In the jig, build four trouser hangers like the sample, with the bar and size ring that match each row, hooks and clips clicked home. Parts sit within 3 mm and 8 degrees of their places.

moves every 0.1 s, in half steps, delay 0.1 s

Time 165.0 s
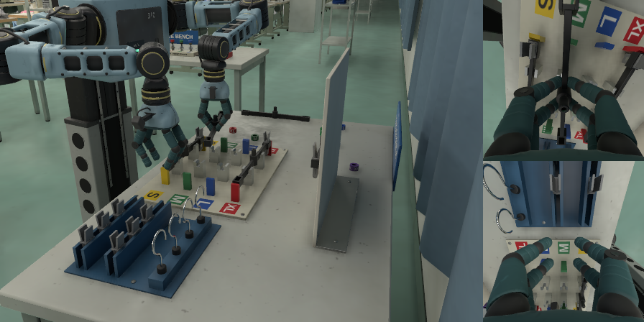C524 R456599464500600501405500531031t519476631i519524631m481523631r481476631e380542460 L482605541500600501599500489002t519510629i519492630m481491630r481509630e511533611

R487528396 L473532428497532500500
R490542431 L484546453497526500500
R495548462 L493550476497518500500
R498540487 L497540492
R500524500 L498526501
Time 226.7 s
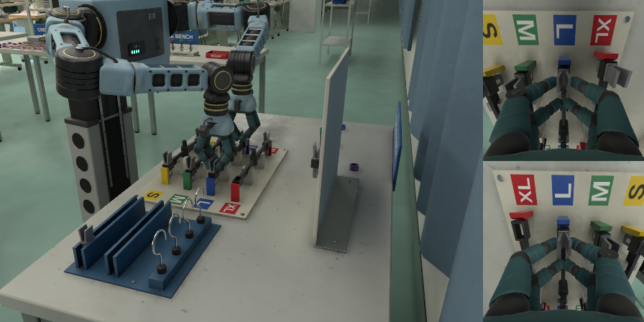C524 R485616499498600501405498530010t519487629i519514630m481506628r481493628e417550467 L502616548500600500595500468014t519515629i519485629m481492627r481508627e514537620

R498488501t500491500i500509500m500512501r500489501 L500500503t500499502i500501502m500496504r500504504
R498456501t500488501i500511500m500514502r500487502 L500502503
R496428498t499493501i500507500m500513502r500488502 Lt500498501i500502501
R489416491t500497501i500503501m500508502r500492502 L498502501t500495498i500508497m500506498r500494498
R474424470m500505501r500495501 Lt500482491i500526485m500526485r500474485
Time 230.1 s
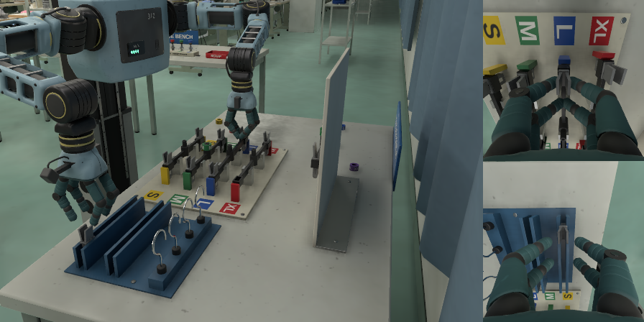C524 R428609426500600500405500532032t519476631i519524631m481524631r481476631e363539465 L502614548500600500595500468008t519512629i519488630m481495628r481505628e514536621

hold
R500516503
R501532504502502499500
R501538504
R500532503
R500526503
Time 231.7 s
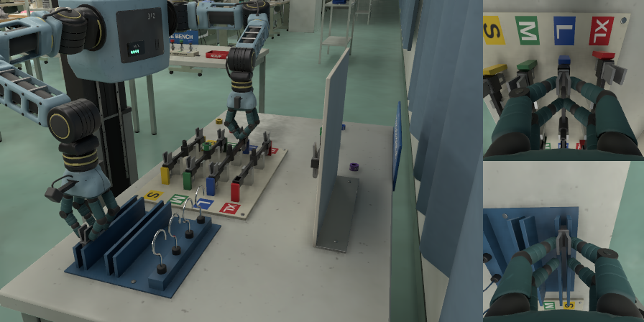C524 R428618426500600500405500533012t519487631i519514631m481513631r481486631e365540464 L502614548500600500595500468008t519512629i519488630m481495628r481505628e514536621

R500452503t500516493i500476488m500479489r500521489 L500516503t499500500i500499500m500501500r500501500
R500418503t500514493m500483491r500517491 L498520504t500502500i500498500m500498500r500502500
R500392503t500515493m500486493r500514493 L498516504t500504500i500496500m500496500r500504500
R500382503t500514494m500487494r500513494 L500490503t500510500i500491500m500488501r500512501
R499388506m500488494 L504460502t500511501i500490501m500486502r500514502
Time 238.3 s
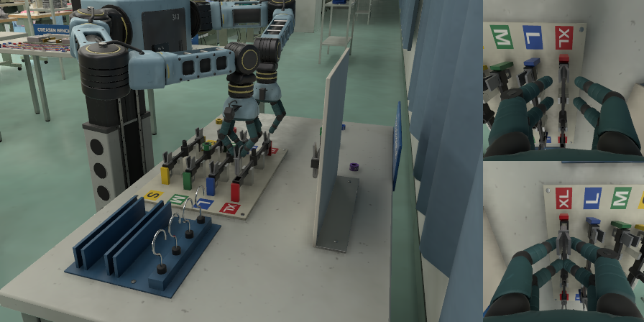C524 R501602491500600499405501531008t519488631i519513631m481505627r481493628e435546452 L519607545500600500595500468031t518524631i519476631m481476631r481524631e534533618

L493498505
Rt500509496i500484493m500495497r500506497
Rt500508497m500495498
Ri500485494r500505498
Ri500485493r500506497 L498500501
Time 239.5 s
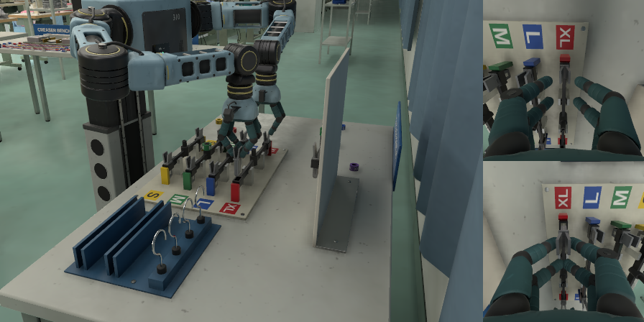C524 R501603491501600500405500531009t519488631i519513630m481505628r481493628e435547451 L519609545500600500595500469031t518524631i519476631m481476631r481524631e535534617

R498518501 L501526502
R497516502 L498522501t500495500i500506500m500506500r500495500
R497510502 L497516502t500489500i500512500m500512500r500489500
L497510502t500494500i500506500m500506500r500494500
L498504501t500495499i500508498m500508498r500492498
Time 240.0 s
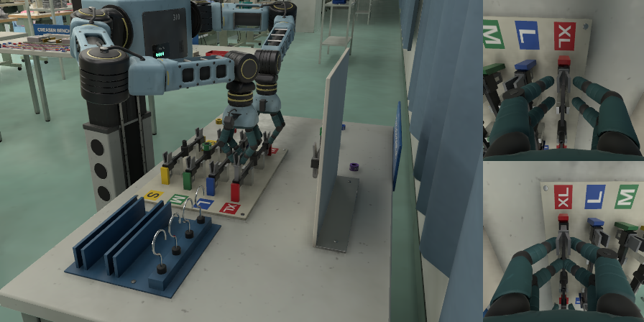C524 R501607491500600500405500531009t519488631i519513630m481505628r481493628e435548451 L519615545500600500595500470022t518519631i519481631m481481631r481520631e535537616

Lt500496500i500504500m500504500r500496500
Lt500495499i500508498m500508498r500493498
Lt500489496i500517493m500516493r500484494
Lt500483491i500527485m500524486r500476487
Lm500519488
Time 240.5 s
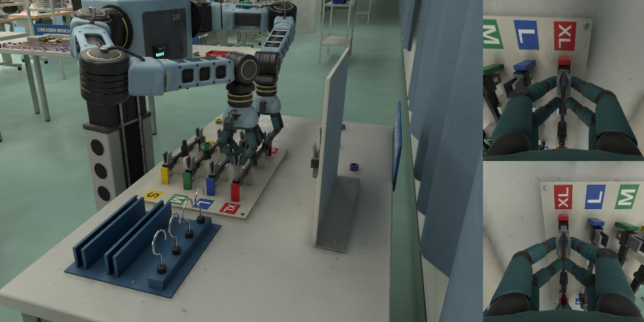C524 R501608491501600500405500531009t519488631i519513630m481505628r481493628e435548451 L519616545500600500595500470010t518513631i519487631m481493629r481508629e535538616

R498510501 Lt500483492i500527485m500519489r500482489
R498528501 Lt500481491i500530482m500521487r500479487
R498542501 Lt500479490i500533480m500524485r500476485
R500544503
R498540501t500514494i500477488m500487493r500513493 L498506501t500471482i500542466m500533472r500466472
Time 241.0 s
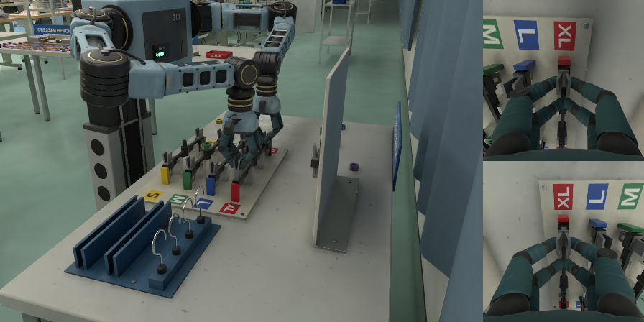C524 R501611491500600500405500531009t519488631i519513630m481505628r481493628e435550451 L519616545500600500595500470008t518512630i519488630m481496627r481506627e535538616

R498536501t500522488i500467479m500477484r500524485 L498516501t500470481i500543465m500534471r500465471
R498532501i500466478m500476484r500524484 L498522501r500466471
R498530501t500522488m500476484r500524484 L497528502t500471482
R498530501t500524487i500464475m500473481r500527481 L500530503i500543464m500535470r500466470
R498528501t500528484i500462473m500470477r500530477 Lt500470480i500543463m500535468r500465469
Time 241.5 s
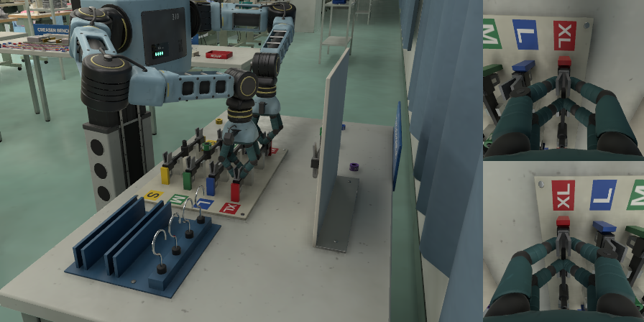C524 R501617491501600499405501531006t519489630i519511630m481504627r481494628e436552452 L519617545501600500595499469006t518511629i519489630m481496627r481505627e535538616

R500518500t500515493i500478489m500484490r500517490 L501514502t500468479i500544461m500537466r500463466
R500504500t500500501i500501500m500501500r500499500 L501490502t501468478i500544460m500537464r500463465
R500494500t500498500i500502500m500503500r500498500 L501478502i500545460
R498490501t500496500i500504500m500504500r500496500 L500478500
R497486502t500496500m500503500r500497500
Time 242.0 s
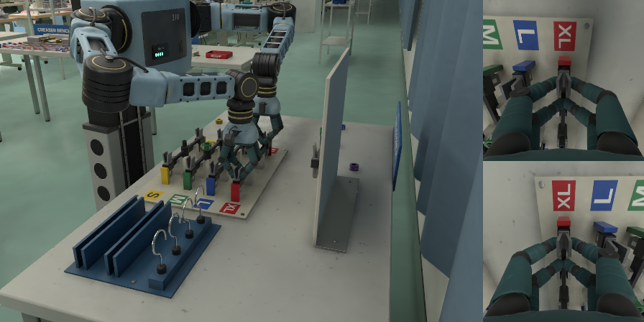C524 R501618490500600500405500531011t519487630i519515630m481507628r481492628e436553452 L520616545500600500595500469007t519512629i519489630m481496627r481505627e535538616

R495488503
Rt500499500 Lt499468478i500545458
Rt500499500m500505501r500496501 L500498503
Rt500498501i500502501m500507502r500494502
Rm500508502r500494502
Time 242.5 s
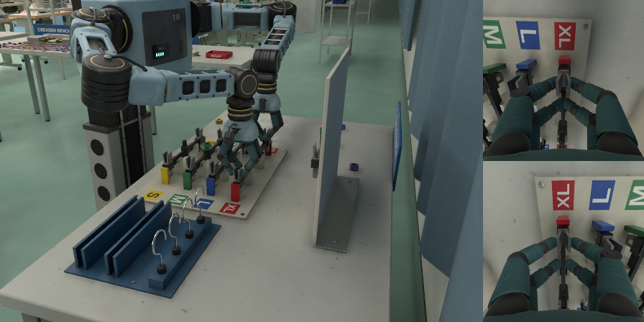C524 R501616491501600500405501531016t519484630i519516630m481510628r481489628e435552452 L519614545500600500595500469007t518511629i519489630m481496627r481505627e535537617

Rt500498501 L498500501t501474485i500538471m500531475r500469475
Rm500503501 L498508501t500491496i500515493m500512493r500488493
Rm500502501r500498501 L498518501t500501500i500499500m500499500r500501500
Rm500502501r500498501 L500518503t500503500i500497500m500497500r500503500
Rt500505500i500496501m500497501r500503501 L500506503t500505500i500496500m500495500r500504500
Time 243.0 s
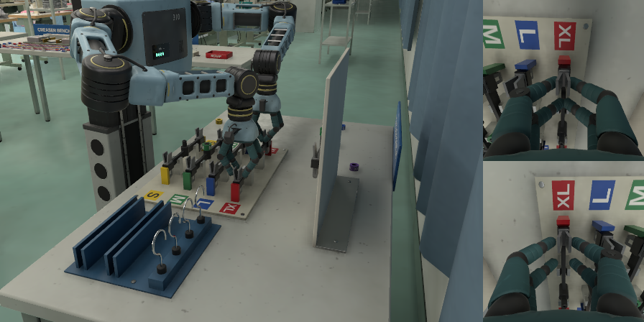C524 R501616491501600500405500531020t519482631i519518631m481517630r481483630e435552452 L519616545500600500595500470011t518513629i519487630m481494628r481507628e535538616

R498502501 L498472501t500511501i500490500m500487502r500512502
Rt500505500i500496500m500496500r500504500 L501442504t500511502m500486503r500513503
Rt500501500m500499500r500502500 L514430520t500505502m500488503r500512503
Rt500508497i500487495m500488495r500512495 L535434539t500505501i500493501m500489502r500511502e496464550
Rt500516492i500475487m500476488r500524488 L562456566t501504500i500494501m500490501r500509501
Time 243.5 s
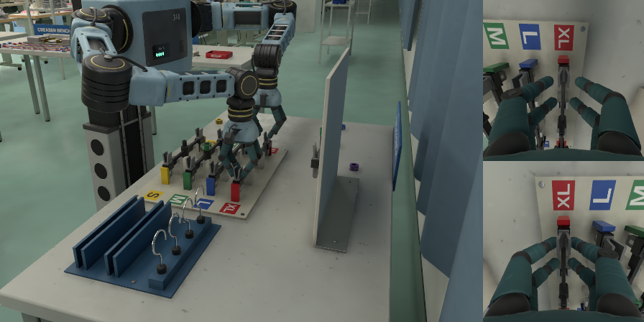C524 R501616491501600500405500531012t519486631i519515631m481514631r481486631e435552452 L520609546500600500595500470031t518525631i519477630m481481630r481519630e535535619

Rt499521489i500469482m500471483r500529483 L583476586r500507500
R500492503t499518491i500472484m500480488r500520488 L592494599i500497500
R500486503i500473485m500481489r500519489 L596506604t500501500
R498484501t500516492i500474486m500482490r500518490 L598514602
R498486501m500483490r500517490 L598518602
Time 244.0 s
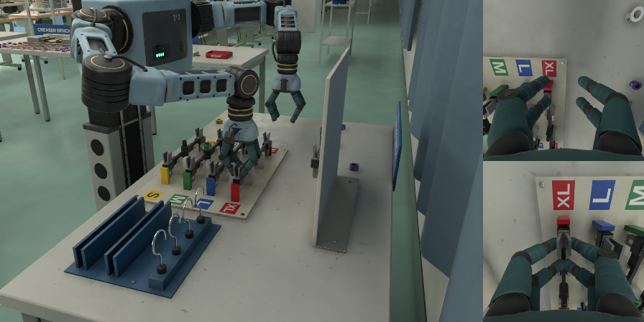C524 R501616491501600500405500531007t518489630i519512630m481505627r481495628e435552452 L537604562500600499595500469041t519529631i519471631m481471631r481529631e532533638

Rt500516493i500475487m500484491 L598518602e475506557
Rt500515493r500516491 L598518602
Ri500476487 L598518602502502499500
Ri500476488m500485492 L596520601
L595518599
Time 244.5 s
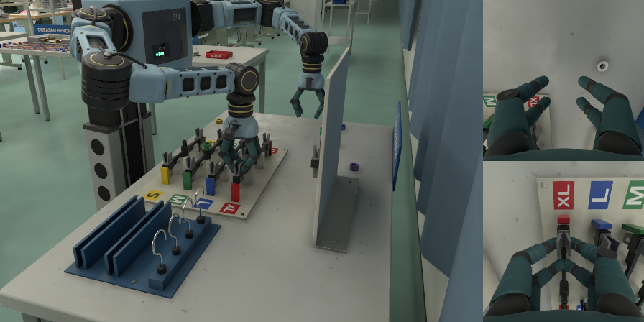C524 R501614491501600500405500531008t519489630i519512630m481506628r481495628e435551452 L559608584499600499595501469042t519529631i519471631m481471631r481529631e526535651

L593518596
Rt500514494r500515492 L587516591
L580516585
Ri499477488 L575514577
Rm500486492r500514492 L569514569
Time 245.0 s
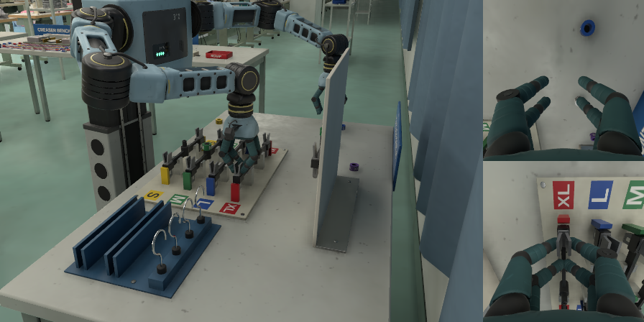C524 R501614491501600500405500531008t519488630i519512630m481506628r481495628e435551452 L579612604499600499595501469042t519529631i519471631m481471631r481529631e524537654

Ri499478489m500486493 L559518559
Ri499478489 L549526548
L533536533
L518542519
L509534509e509508481
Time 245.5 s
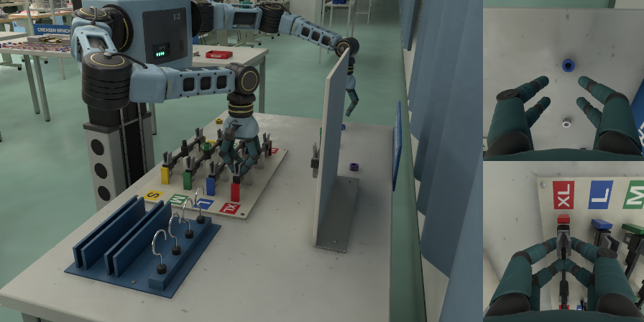C524 R501614491501600500405500531008t519488630i519512630m481506628r481495628e435551452 L592617616499600499595501469042t519529631i519471631m481471631r481529631e526540650

Rt500513495i499479490m500487493r500513493 L501522502
hold
Ri499479490 L497502500
Rt500512495i499480491m500488494r500512494 L497500500
Ri499481491m500489494r500511494
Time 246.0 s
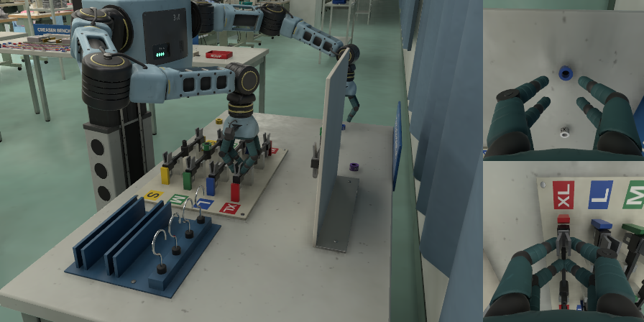C524 R501614491501600500405500531008t519488630i519513631m481506628r481495628e435551452 L593622617500600500595500469042t519529631i519471631m481471631r481529631e527541648

Rt500511495i499482491m500490495r500510495
Ri499482492m500491495
Rt500510496i499483493m500491496r500509496
Ri499483492
R496500498i499482492 L496496498
Ri499483492
Ri499483493m500492496r500509496
Rt500509496i499484493r500508496
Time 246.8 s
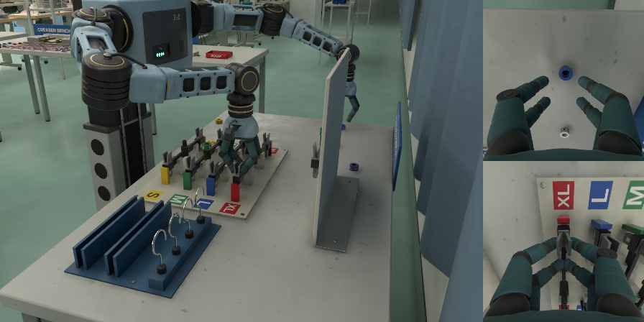C524 R501614491500600500405500531008t519488630i519513631m481506628r481494628e435551452 L593622617500600500595500469042t519529631i519471631m481471631r481529631e527541648

Ri499484493
Ri499485493m500493496r500507496
Ri499484493
Ri499484493m500492496r500508496 L499508498
Rt500510496i499482492m500490495r500510495 L502526496
Rt500511496i499481491m500489495r500511495 L504540495
Rt500512495i498481490r500511494 L502542496
Ri498481491 L499534498
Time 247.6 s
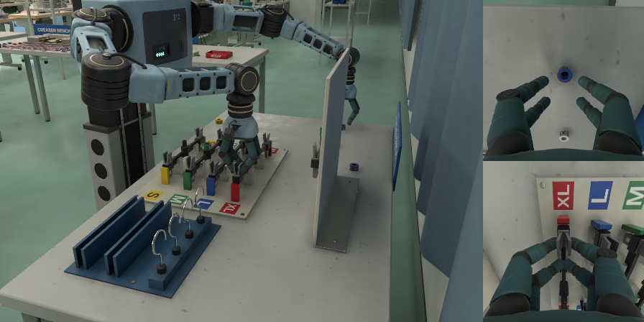C524 R501614491501600500405500531008t519488630i519513631m481506628r481494628e435551452 L593625616500600500595500469042t519529631i519471631m481471631r481529631e528543646

Rt500511496i498482492m500490495r500510495 L497526500
Ri498483492 L496518501t500490500i500510500m500505500r500490500
Ri498483492m500491495r500509495 L497510500
Rt500510496i498484493m500492496r500508496 L497506500t500495500i500505500m500505500r500495500
Rt500509496i498485493 Lt500497500i500504500m500505500r500496500
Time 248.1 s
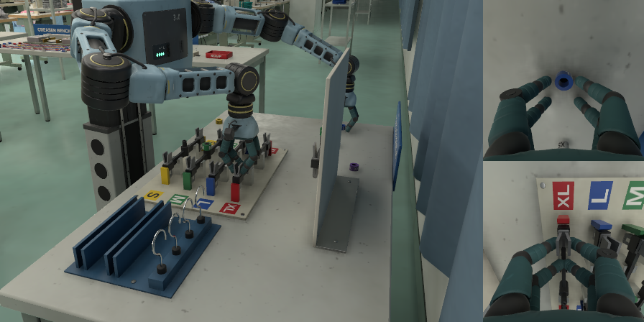C524 R501614491501600500405500531008t519488631i519513631m481506628r481495628e435551452 L594631616500600500595500469029t519522631i519477631m481474631r481523631e529545644

Ri498485494m500493497r500507497 L497500500m500505500
Ri498486494m500494497 Lt500498499i500504499m500503499r500496499
Ri498486494 Lt500491497i500514495m500513496r500486495
Ri498485494m500493497 Lt500486495i500522491m500520492r500479492
R497500500t500507497i499488495m500495497r500505497 L496494498i500520492m500517493r500483493
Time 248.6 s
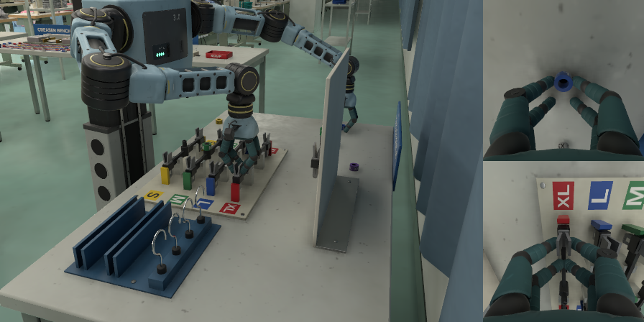C524 R501614491500600500405500531008t519488630i519513631m481506628r481494628e435551452 L594632616500600500595500469021t519519630i519481631m481482630r481516630e529546644

R497512500t500502499i500496498m500498499r500502499 L495470496t500489496i500517494m500508497r500493497
R497522500t500499500i500501500m500501500r500499500 L490446493t500492498i500513496m500499501r500501501
R497520500t500497500i500503500m500503500r500497500 L480436482t500494498i500509497m500496502r500505502
R496504498t500495500i500505500m500505500r500495500 L467442472t500496499i500507498m500494502r500506502
R495472493t500489500i500511500m500513502r500487502 L457452460t500497499i500506498m500493502r500507502
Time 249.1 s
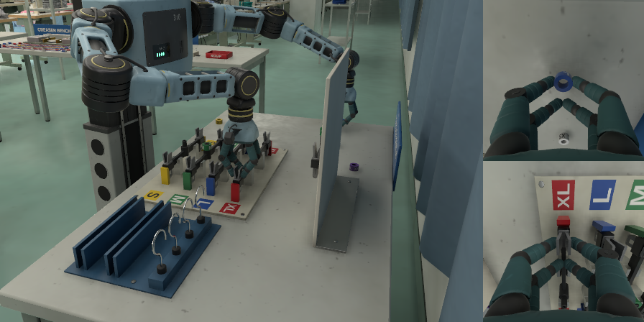C524 R501617491500600500405500531012t519486631i519515631m481508628r481493628e435552452 L592625615500600500595500469020t519518630i519482631m481491627r481507627e528542647

R490440485t500491500i500508500m500513502r500486502 L448460451t500498500i500505499m500494502r500506502
R479416463m500511502 L441466444500502500500i500504499m500495502r500505502
R467406443t500502500i500499500m500503501r500496501 L434470439
R457408423m500501501 L427474432i500503499
R449416408 L421476426t500498499m500498500
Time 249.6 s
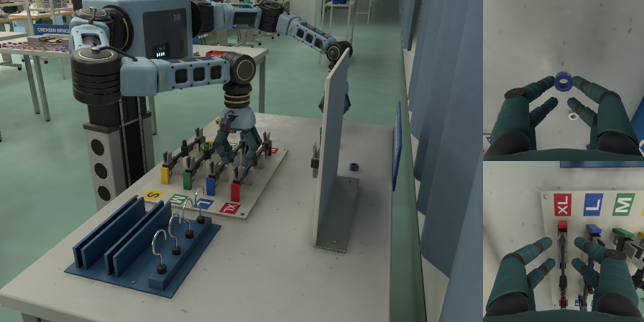C524 R498605486501600500405501531030t519477631i519523631m481521630r481479630e430548449 L582617605501600500595500468021t519519631i519481631m481483630r481514630e525538652

R444426397 L414476417m500498500r500502500e507486493
R442438394 L409478410i500502500r500502501e511486485
R442460394 L404478406i500504499m500501500r500500501e513486474
R446486401 L401478406t500495499i500509498m500505499r500495499
R458526420 L398478406t500494498i500511496m500507498r500493497
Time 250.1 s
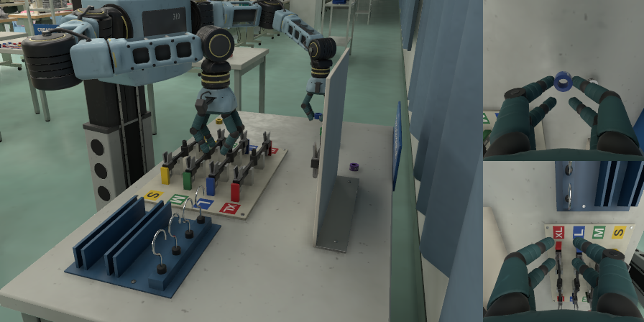C524 R487590465501600501405501531026t519479631i519521631m481521631r481479631e412540445 L564612587501600500595499468022t519518631i519480631m481481630r481516631e526536651

R468562444 L401478406i500510497r500495498
R480592468 L401478406t500495499i500507498m500501500r500499500
R490604485498502501500 L401478406t500497500i500505499m500497501r500502501e526486430
R495596496e508518501 L400478404i500504499m500496501r500504501
R498576501 L401478406t500498499i500504499m500496501r500504501
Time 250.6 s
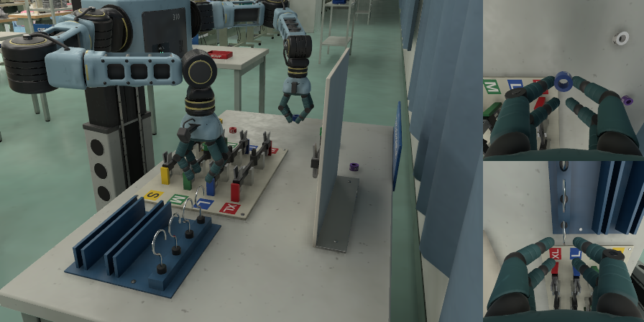C524 R481603453500600501405500532026t519479631i519521631m481521631r481479631e404543446 L542608567501600500595499468021t519518631i519481631m481486629r481511629e531534641

R498548501 L401478406t500498499i500503499m500497501
R497528502 L401478406m500497501r500502501
L401478406r500502501
L402478408i500503499
L405480411
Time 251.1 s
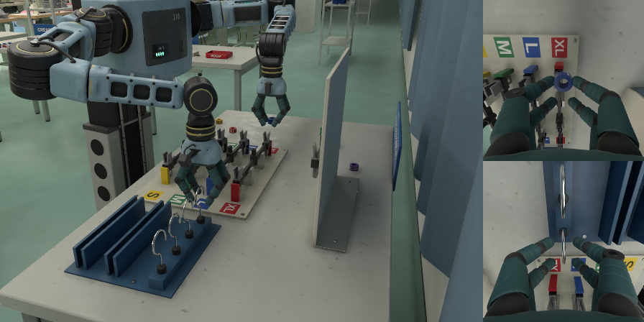C524 R480614453500600500405500532026t519479631i519521631m481521631r481479631e405545446 L521603547501600501595499468022t519519631i519481631m481482631r481515630e534531620

L407480411m500499500r500501500
L410482415t500499500
L412488418
R500498503 L418500426t500498500
L429516435
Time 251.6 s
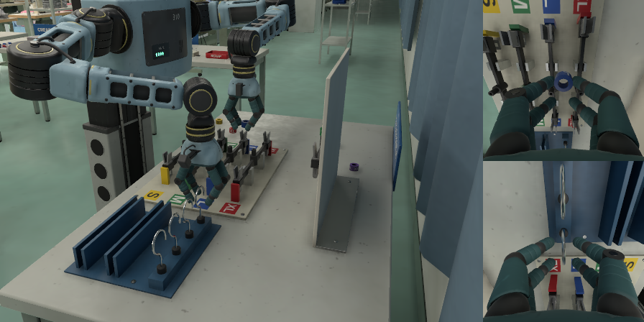C524 R480614453500600500405500532026t519479631i519521631m481521631r481479631e405545446 L501599528500600501595500468022t519519631i519481631m481481631r481517631e531530597

L450534454
L473544475
L489538491
L496526501i500502499
hold
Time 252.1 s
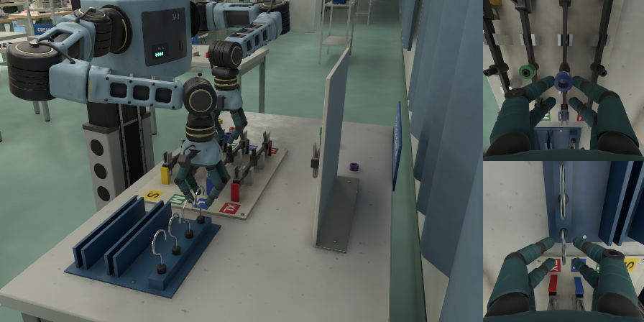C524 R480614453500600500405500532026t519479631i519521631m481521631r481479631e405545446 L491606518500600501595500468022t519519631i519481631m481481631r481517631e526534585

hold
hold
hold
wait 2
R501498504 L502500506
R502498506
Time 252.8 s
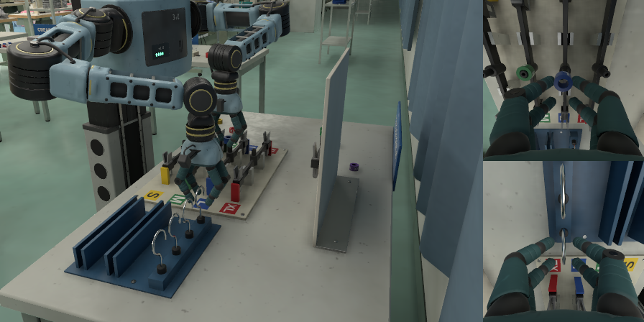C524 R481614453500600500405500532026t519479631i519521631m481521631r481479631e405545446 L491607518500600500595500468022t519519631i519480631m481481631r481517631e526535585

hold
hold
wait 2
L500500503
R500498503 L502500503 B499499501
R501498504 L503500505 B498497502
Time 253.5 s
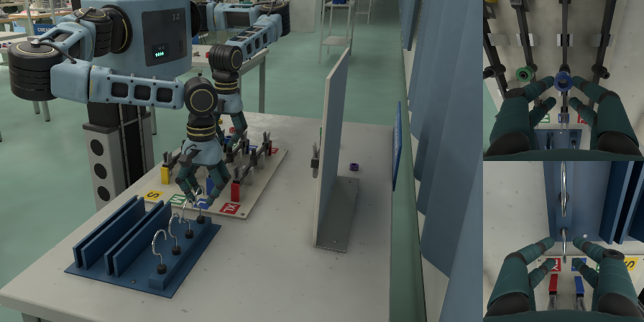C524 R481614453500600500405500532026t519479631i519521631m481521631r481479631e406545446 L492607519500600500595500468022t519519631i519480631m481481631r481517631e526535585

R502498506 L505498507 B498496503
R503498508 L506498505 B498495503
R506498508500502500500 L510498507500502500500 B497493503
R509498509 L513500508 B496492504
R507498510500504500500 L514500510500504500500 B495492505
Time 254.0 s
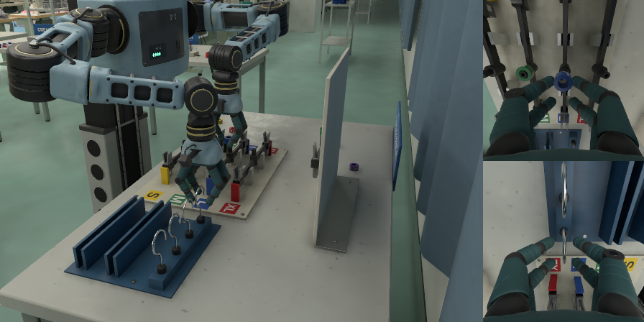C524 R481614453500600500405500532026t519479631i519521631m481521631r481479631e406545444 L491607519500600500595500468022t519519631i519480631m481481631r481517631e524535585

R508498511 L515498511 B495491506
R509498513 L516498513 B495490507
R511498512500504500500 L518498512500504500500 B495489507
R511498512 L521500512 B494488507
R512498513500504500500 L521500512500504500500 B493487508
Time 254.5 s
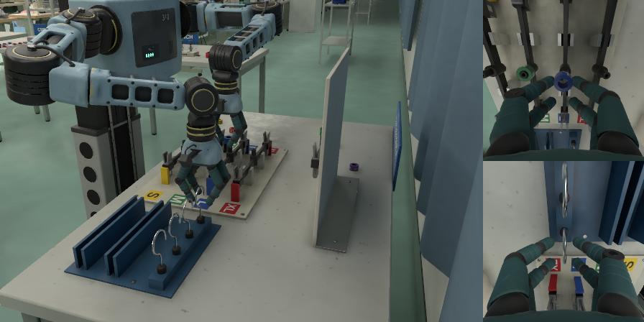C524 R481614453500600500405500532026t519479631i519521631m481521631r481479631e406546440 L491607519500600500595500468022t519519631i519480631m481481631r481517631e521535587

R512498516500504500500 L522498514499504498500 B493487508
R513498518499504498500 L522498514499504498500 B493486508
R514498517499506498500 L525498514500504500500 B493486509
R515500514 L525500514500504500500 B493486509
R514500517500504500500 L525500514500506500500 B492485509
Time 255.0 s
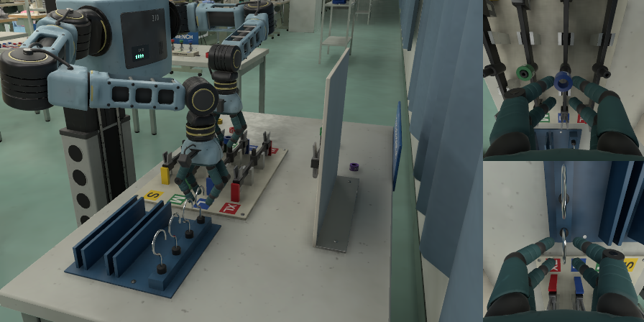C524 R481614453500600500405500532026t519479631i519521631m481521631r481479631e407546436 L491607518500600500595500469022t519519631i519480631m481481631r481517631e515535589

R514498517500504500500 L526500516 B492485509
R513498515500506500500 L525498514500506500500 B493485509
R514498517 L525498514 B493486509
R514498517500504500500 L528500515500504500500 B492486509
R514498517500504500500 L526500516499504498500 B492486509
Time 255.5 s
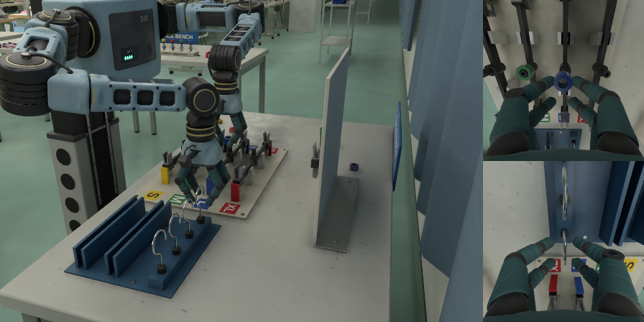C524 R481614453500600500405500531026t519479631i519521631m481521631r481479631e408547431 L491607518500600500595500468022t519519631i519480631m481481631r481517631e508535591

R512498516500506500500 L523498515499504498500 B493486508
R512498513 L522498514500504500500 B494486508
R513500515500504500500 L523498511500504500500 B494487508
R513498515500504500500 L521500512500504500500 B494488508
R512498513 L519500513500504500500 B494489507
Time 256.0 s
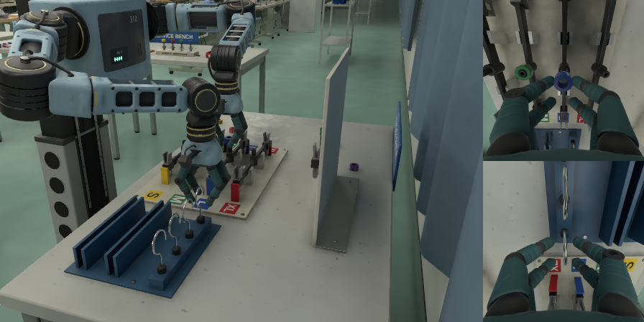C524 R481614452500600501405500532026t519479631i519521631m481521631r481479631e409548426 L492607518500600500595500468022t519519631i519480631m481481631r481517631e501535592

R510498515499504498500 L518498514500504500500 B494490506
R508498511 L515498511 B495490506
R508498511 L514498510500504500500 B496491505
R509498509500502500500 L515500507 B496492504
R509500509 L513500508 B496494504
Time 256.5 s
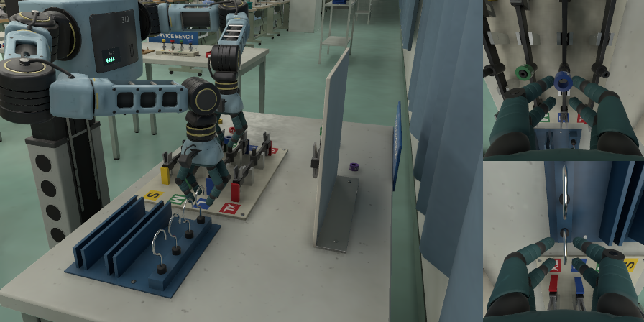C524 R481614452500600500405500532026t519479631i519521631m481521631r481479631e410549424 L492607518500600500595500468022t519519631i519480631m481481631r481517631e495535593

R504498509500502500500 L509500509499502498500 B497495504
R503498508 L506498508 B498496503
R502498506500502500500 L505498507 B499497502
hold
hold
